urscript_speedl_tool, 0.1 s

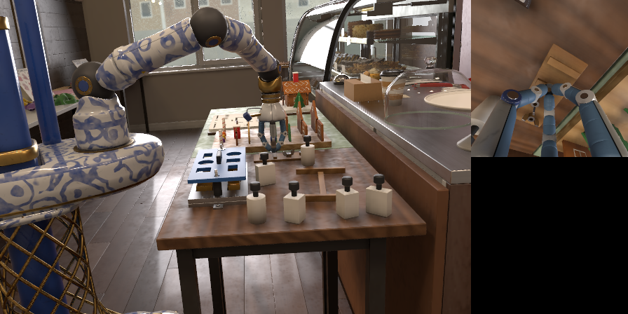R 96 369 1374, 0 100 0, 4 0 100, 8, tips 0 -12 147, 11 6 147, -10 5 147. Base. Camera 411, -2 27 96, 100 7 0

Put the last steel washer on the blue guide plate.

speedl(in_tool([0.075, -0.183, -0.105, 0.00, 0.00, 0.00]), a=5)
rq_move(255)
set_thumb([0.000, 0.000, 0.000])
set_index([0.000, 0.000, 0.000])
set_middle([0.000, 0.000, 0.000])
set_base([0.000, 0.000, 0.00])
